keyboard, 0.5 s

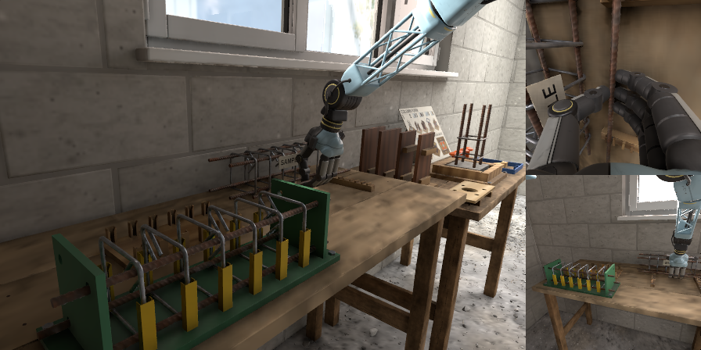R 152 295 1084, -24 94 24, 67 34 -66, 4, tips 0 -17 175, 30 10 178, 0 10 178, -30 10 178. Camera 318, 0 25 97, 100 -2 0

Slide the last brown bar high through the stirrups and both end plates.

> d20 r44 s37 k2 l2 x4
